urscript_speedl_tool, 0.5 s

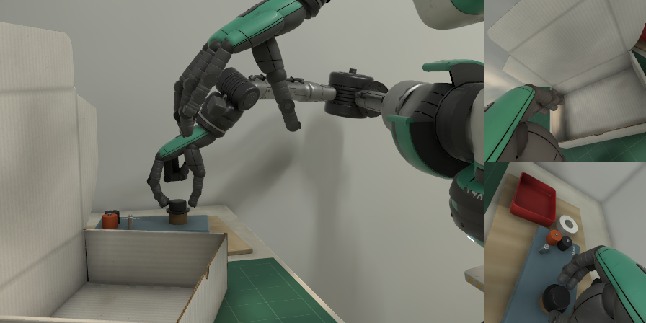R -115 218 988, -1 100 -1, -99 -1 13, 36, tips 15 21 124, 23 72 125, 6 72 126, -10 40 66, -21 39 60. L -3 51 620, 0 100 0, 99 -1 16, 96, tips 15 12 123, 21 -106 124, 4 -106 125, -13 -107 122, -28 -104 102. Base. Camera 296, 0 15 99, 100 1 0

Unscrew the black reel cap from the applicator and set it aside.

speedl(in_tool([0.002, 0.000, 0.003, -0.01, 0.01, 1.95]), a=5) # right
rq_move(161) # right
set_thumb([0.000, 0.000, 0.000]) # right
set_index([0.000, 0.000, 0.000]) # right
set_middle([0.000, 0.000, 0.000]) # right
set_ring([0.000, 0.000, 0.000]) # right
set_little([0.000, 0.000, 0.000]) # right
speedl(in_tool([0.000, 0.000, 0.000, 0.00, 0.00, 0.00]), a=5) # left
rq_move(0) # left
set_thumb([0.000, 0.000, 0.000]) # left
set_index([0.000, 0.000, 0.000]) # left
set_middle([0.000, 0.000, 0.000]) # left
set_ring([0.000, 0.000, 0.000]) # left
set_little([0.000, 0.000, 0.000]) # left
set_base([0.000, 0.000, 0.000])
